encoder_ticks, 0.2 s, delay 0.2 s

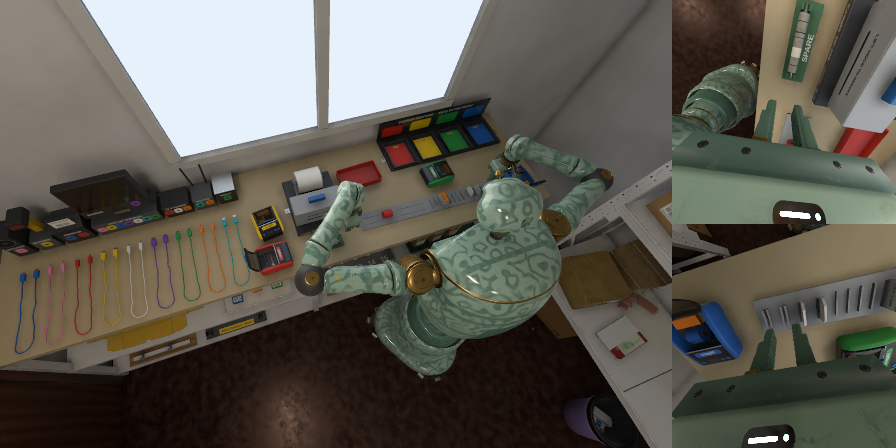R joints 98 76 -83 124 128 -114 -93, 412 -345 933, 0 -1 -100, 2 100 -1, 24. L joints 139 80 -114 129 -117 119 -83, 372 348 997, -1 0 -100, 100 -3 -1, 23. Torso joints 251. Base. Camera -102 591 2043, 42 -18 -89, -33 -94 3
3160,2909,1099,3454,3505,750,988,24,3628,2956,751,3518,718,3398,1099,23,251,0,0,2048

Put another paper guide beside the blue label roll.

3143,2794,1081,3487,3472,777,1128,24,3629,2956,751,3518,719,3398,1100,23,251,0,0,2048
